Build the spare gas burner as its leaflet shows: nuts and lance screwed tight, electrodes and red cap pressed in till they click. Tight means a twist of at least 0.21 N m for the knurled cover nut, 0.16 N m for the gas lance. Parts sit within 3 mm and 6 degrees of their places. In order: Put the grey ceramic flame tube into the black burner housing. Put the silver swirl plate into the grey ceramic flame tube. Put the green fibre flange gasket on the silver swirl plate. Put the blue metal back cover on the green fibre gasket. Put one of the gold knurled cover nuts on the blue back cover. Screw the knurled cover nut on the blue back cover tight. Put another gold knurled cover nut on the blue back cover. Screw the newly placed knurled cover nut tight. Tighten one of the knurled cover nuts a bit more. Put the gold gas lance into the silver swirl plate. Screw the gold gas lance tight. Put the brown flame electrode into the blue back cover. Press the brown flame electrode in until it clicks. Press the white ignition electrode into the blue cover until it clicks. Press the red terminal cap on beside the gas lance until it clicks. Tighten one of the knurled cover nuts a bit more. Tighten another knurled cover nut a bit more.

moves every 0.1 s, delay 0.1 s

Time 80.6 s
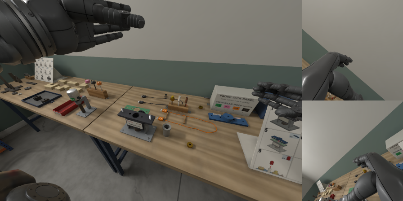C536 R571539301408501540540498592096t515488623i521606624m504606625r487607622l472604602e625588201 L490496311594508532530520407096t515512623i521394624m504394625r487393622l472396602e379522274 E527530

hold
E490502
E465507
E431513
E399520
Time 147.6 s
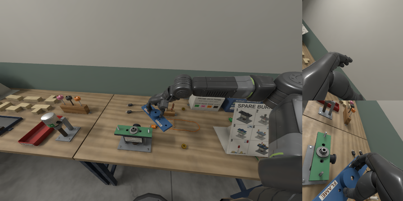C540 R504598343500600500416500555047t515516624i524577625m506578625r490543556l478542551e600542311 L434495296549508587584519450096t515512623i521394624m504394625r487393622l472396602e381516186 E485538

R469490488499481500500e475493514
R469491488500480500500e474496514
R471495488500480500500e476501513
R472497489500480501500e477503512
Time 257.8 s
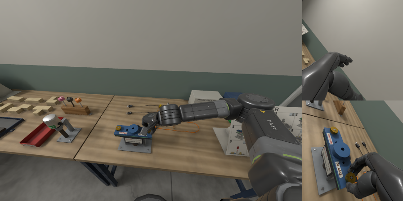C539 R497617330500600500445500584020t514529624i524565625m506564625r490543556l478541551e592565318 L433498296549508587584519450096t515512623i521394624m504394625r487393622l472396602e380516187 E485538

R500500500500552499500e447509519
R500500500500551499500t504513497i498493498m500494498e446492518
R500499500500544499500t501505499i499497499m500498499e453481514
R500499500500532498500t500499500i500501500m500501500e465481509
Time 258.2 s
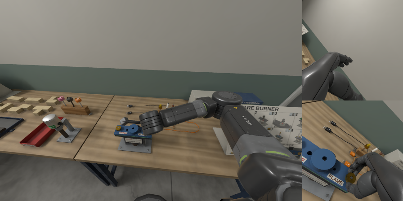C539 R497617330499600500515500599021t514529624i524565625m506564625r490543556l478541551e572567326 L433498296549508587584519450096t515512623i521394624m504394625r487393622l472396602e380516186 E485538

R500499500500510498500t500499500m500501500e486485504
R501500501500486499500t500498500i500502500m500501500
R501500501500466499500t501498500i500502500m500502500
R502500501500455500500t500497500i500503500m500503500e544487490
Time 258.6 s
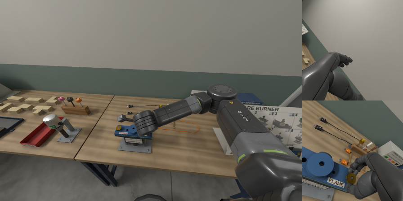C539 R497617330500600500510500599026t514526624i524567625m506567625r490543556l478541551e570560327 L433498296549508587584519450096t515512623i521394624m504394625r487393622l472396602e381516187 E485538

R502500500499449500500t500497500i500503500
R502500500499449500500
R501500500500448500500t500499500e545493479
R501500501500449500500t500501500
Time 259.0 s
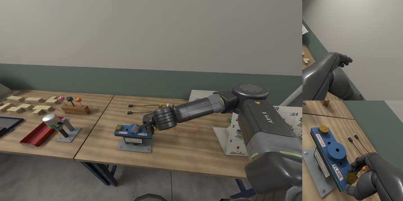C539 R497617330500600499449501586031t514524624i524570625m506569625r490543556l478541551e585557322 L433498296549508587584519450096t515512623i521394624m504394625r487393622l472396602e380516186 E485538

R501500501500453500500t500501500
R501501501500459500500t501500500r500499502l501498503
R500500501500463500500i500501500r500497503l500498505
R500500502499464501500r500497503
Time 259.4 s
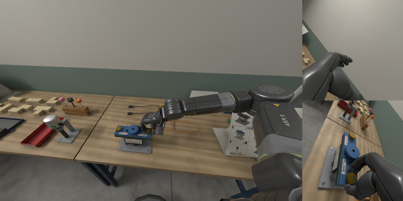C539 R497618330501600500407501537030t514524624i524570625m506569625r490542557l479540552e596554316 L433499297549508587584519450096t515512623i521394624m504394625r487393622l472396602e380517187 E485538

R500500502499464501500r500498503
R500500501500463500500r500500502e493520505
R500500500500459500500m500501500r500500502l501500502e486535508
R500500500500455500500r500500502
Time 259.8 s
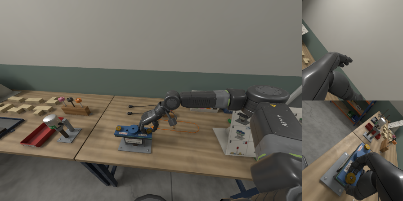C539 R497617330500600500401500486031t515524624i524570625m506569625r490540561l478539556e595555317 L433498296549508587584519450096t515512623i521394624m504394625r487393622l472396602e380516187 E485538

R500500500500451500500r500500502
R500500500500449500500r500500502l500500501
R500500500500447500500r500500502l500500502
R500500501500450500500t500502500i500498500m500498500r500500503l500500502e455501515
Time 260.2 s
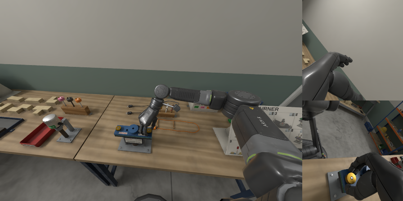C539 R497617330500600500442500419032t515524624i524571625m506570625r490540563l478539558e579565324 L433498296549508587584519450096t515512623i521394624m504394625r487393622l472396602e380516186 E485538

R500499501500458500500t500504500i500495500m500495500
R500499500501468499500
R501500500501482499500t500503500i500495500m500495500
Rt500501500i500499500m500499500
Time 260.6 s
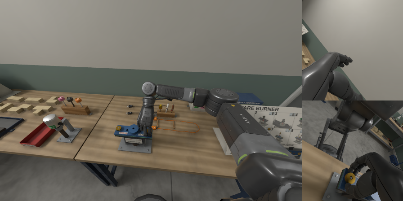C539 R497617330500600500485500401024t515527624i524566625m506565625r490540565l478539559e567565327 L433498296549508587584519450096t515512623i521394624m504394625r487393622l472396602e381516186 E485538

Rt501508498i499497499m500497499r500501499l500500499
R501500500500500500500t501513496i499494498m500495497r500500497l501500497
Rt501515496i499493498m500494497
R501499500500502500500t501515496i499492498m500493497r500500497
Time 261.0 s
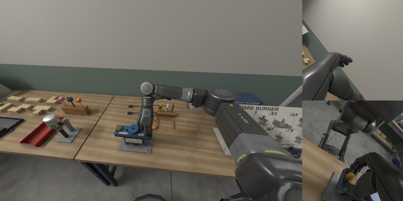C539 R497617330500600500486500401021t515529624i524565625m506564624r490540563l479539557e567565327 L433498296549508587584519450096t515512623i521394624m504394625r487393622l472396602e380516186 E485538

R501499500500512500500t501515496r500500497l501500498
R501499500500523500500l500500498e520498496
R501499500500536500500t502516496i499492498m499493498r500500497l500500498
R501500500501546500500r500500497l500500498
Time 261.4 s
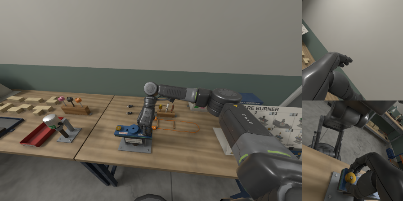C539 R497617330501600500457500410021t514529624i524565625m506564624r491540560l479539555e574564325 L433498296549508587584519450096t515512623i521394624m504394625r487393622l472396602e381516186 E485538

R501500500501551501500l500501498e545497484
R501500500500551501500
R501500500500550501500t503516495r499501498l500501498
R500500500500548501500e530488485
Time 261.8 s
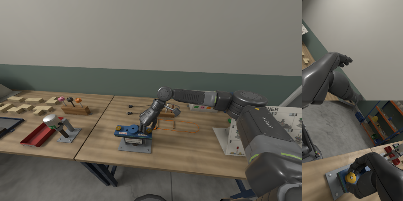C539 R497617330501600500408501462020t514529624i524564625m506564625r490540558l479540552e591563319 L433498296549508587584519450096t515512623i521394624m504394625r487393622l472396602e380517187 E485538

R500500500500544501500
R500500500500541500500m500492497r500502499l500501499
R500500500499539500500e507505495
R500500500499540500500e503515497
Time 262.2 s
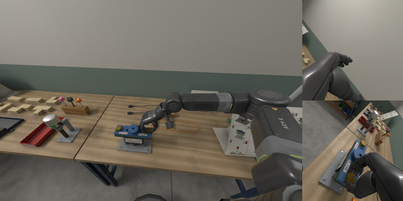C539 R497617330500600500402500521020t514529624i524564625m506564625r490542556l478541551e597560315 L433498296549508587584519450096t515512623i521394624m504394625r487393622l472396602e380516187 E485538

R500500500500541500500
R500500500500545500500
R500500500500549500500
R499500500500552499500
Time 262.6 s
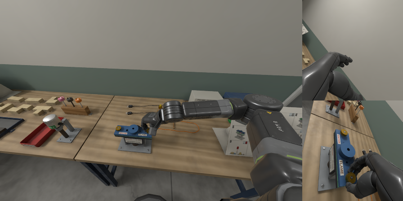C539 R497618330500600499427500568020t514529624i524565625m506564625r490542556l478542551e596564316 L433498296549508587584519450096t515512623i521394624m504394625r487393622l472396602e380516187 E485538

R499500501500553499500e452512521
R500500501500552499500
R500500500500552499500e444500518
R500500500500546499500e451483516
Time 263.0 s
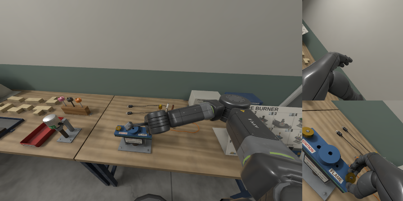C539 R497617330499600500501500600020t514529624i524564625m506564625r490542556l478542551e574569325 L433498296549508587584519450096t515512623i521394624m504394625r487393622l472396602e380516187 E485538

R500500501500538498500e460478512
R500500501500525498500e472486506
R501500501500512499500
Rt506516496r500501500
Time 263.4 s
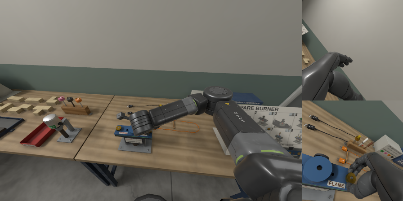C539 R497617330499600501537499593020t513529624i524564625m506565625r490542556l478542551e564563328 L433498296549508587584519450096t515512623i521394624m504394625r487393622l472396602e381516187 E485538

hold
R500500501499500499500t505515496
R500500501499493499500t502507498i499496499m500497499e505490501
R500500501500481499500t499500500i500500499m500501500r500499500
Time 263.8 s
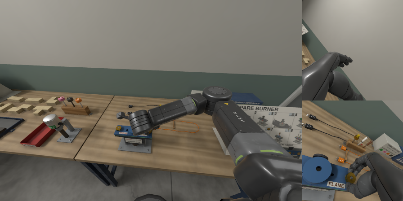C539 R497617330500600500538500593020t514529624i524564625m506564625r490543556l478542551e563563328 L433498296549508587584519450096t515512623i521394624m504394625r487393622l472396602e380516187 E485538

R501500501500467500500t499499500i500501500e529486495
R501500500499455500500t498499500i500502500m500502500
R501500500500448500500t499498500i500502501m500502500e552489485
R502500500500445500500t499497500i500503500m500503500
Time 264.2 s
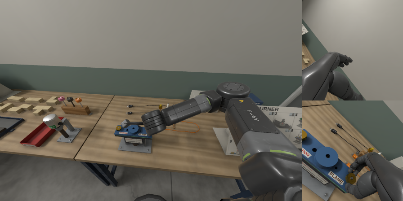C539 R497617330500600500477500597025t514526624i524566625m506567625r490542556l478542551e579556324 L433498296549508587584519450096t515512623i521394624m504394625r487393622l472396602e381516187 E485538

R502501500500447500500i500503500m500503500
R502501500500450500500i500503500e538493481
R501501501499453500500
R500501501499459500500
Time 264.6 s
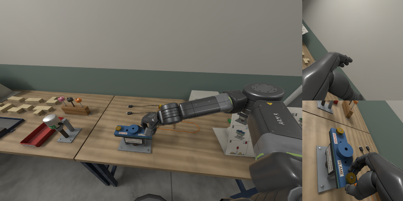C539 R497618330501600500422501563031t514524624i524570625m506570625r490542556l478542551e592555319 L433498296549508587584519450096t515512623i521394624m504394625r487393622l472396602e380517187 E485538

R500501501499463501500i501501500
R500501501499465501500
R501501501500465500500i501500500
R500501501500465500500t500501500e491500506
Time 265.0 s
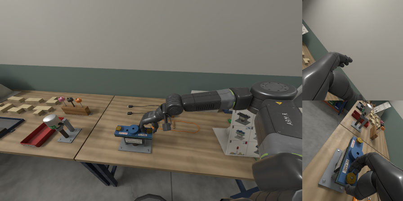C539 R497618330500600500400500509031t514524624i524570625m506570625r490542556l478542551e596552316 L433499296549508587584519450096t515512623i521394624m504394625r487393622l472396602e380517187 E485538

R500500500500463500500
R500500500500458499500
R500500500500452499500
R500501500499449500500i499500500r500500502l500499501e466512516
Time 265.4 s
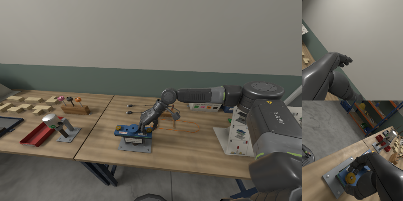C539 R497617330500600501413501451030t514525624i525570625m506570625r490542556l478542551e588555321 L433497296549508587584519450096t515512623i521394624m504394625r487393622l472396602e381516186 E485538

R500501500499447500500t500499500
R500500500500445500500
R500500501501444500500l500500501e452502513
R500501501501445499500
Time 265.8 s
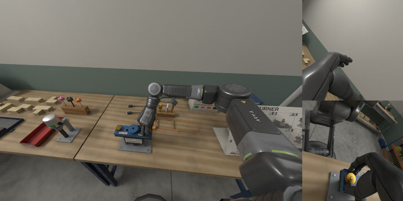C539 R497617330499600500463499407031t515524624i524570625m506570625r490542558l478541552e575558325 L433498296549508587584519450096t515512623i521394624m504394625r487393622l472396602e380516186 E485538

R500500501501447499500t500501500i500499500m501498500r500498508l501498508e454496507
R501500500500454499500t501504500i500493500m501496500
R501500501500464499500i500491500m500495500
R502500500501479499500t500504500i500496500m500495500
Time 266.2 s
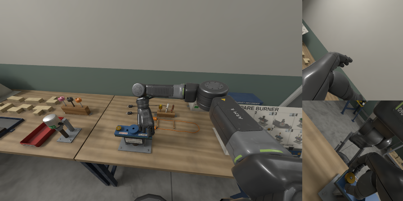C539 R497617330500600499536499407024t515527624i524566626m507566625r490540565l479539559e556558329 L433498296549508587585519450096t515512623i521394624m504394625r487393622l472396602e381516186 E485538

R501500500501492500500t500499500i500501500m500495500
Rt500503499i499497499m500499499
Rt501516495i499490497m500494497r500500498l500501498
R501500501500501500500t502525492i498486496m499490495r500500497l501500497
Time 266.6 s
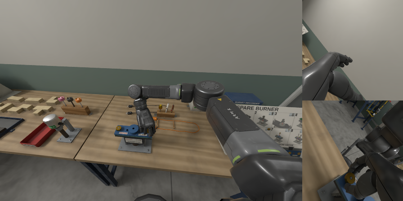C539 R497617330500600500543500410022t516527624i524565625m506564625r490540566l479539559e554558329 L433498296549508587584519450096t515512623i521394624m504394625r487393622l472396602e381516187 E485538

R501500501500511500500e506498500
R501500501500523500500t501522493r500500497l501501497
R501500500500538500500r500500497l501500497
R501500500500548501500t503525491i498486495m500489495e538502496
